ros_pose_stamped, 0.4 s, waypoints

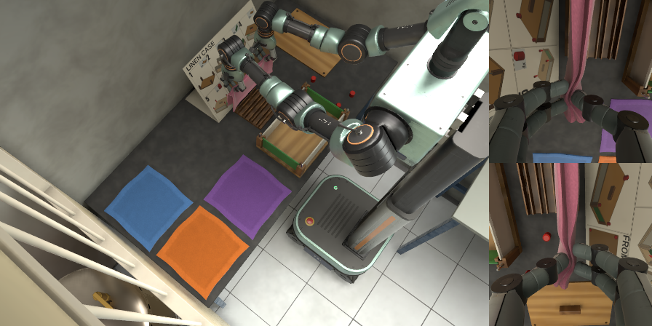R 627 -86 1025, 1 0 -100, 100 1 1, 3, tips 0 -10 143, 12 10 144, -12 11 144. L 633 94 1025, 2 0 -100, -100 -1 -2, 1, tips 0 9 143, 12 -10 145, -12 -9 145. Base. Camera 39 710 2368, 25 -28 -93, -78 -63 -2
right_pose: {position: {x: 0.6272, y: -0.0858, z: 1.0255}, orientation: {x: 0.705, y: 0.709, z: 0.004, w: 0.005}}
right_gripper: {position: 0.0031}
right_thumb: {thumb_x: 0.0000, thumb_y: -0.0099, thumb_z: 0.1430}
right_index: {index_x: 0.0115, index_y: 0.0099, index_z: 0.1443}
right_middle: {middle_x: -0.0115, middle_y: 0.0106, middle_z: 0.1445}
left_pose: {position: {x: 0.6326, y: 0.0935, z: 1.0248}, orientation: {x: -0.709, y: 0.705, z: -0.006, w: 0.006}}
left_gripper: {position: 0.0014}
left_thumb: {thumb_x: 0.0000, thumb_y: 0.0090, thumb_z: 0.1430}
left_index: {index_x: 0.0115, index_y: -0.0096, index_z: 0.1450}
left_middle: {middle_x: -0.0115, middle_y: -0.0094, middle_z: 0.1451}
base: {forward: 0.0000, left: 0.0000, turn_left: 0.000}

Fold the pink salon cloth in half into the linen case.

right_pose: {position: {x: 0.6092, y: -0.0901, z: 1.0182}, orientation: {x: 0.705, y: 0.708, z: 0.023, w: -0.028}}
right_gripper: {position: 0.0000}
right_thumb: {thumb_x: 0.0000, thumb_y: 0.0099, thumb_z: 0.1320}
right_index: {index_x: 0.0115, index_y: -0.0049, index_z: 0.1379}
right_middle: {middle_x: -0.0115, middle_y: -0.0043, middle_z: 0.1381}
left_pose: {position: {x: 0.6128, y: 0.0901, z: 1.0177}, orientation: {x: -0.707, y: 0.706, z: -0.024, w: -0.029}}
left_gripper: {position: 0.0000}
left_thumb: {thumb_x: 0.0000, thumb_y: -0.0106, thumb_z: 0.1322}
left_index: {index_x: 0.0115, index_y: 0.0064, index_z: 0.1370}
left_middle: {middle_x: -0.0115, middle_y: 0.0071, middle_z: 0.1378}
base: {forward: 0.0000, left: 0.0001, turn_left: 0.000}
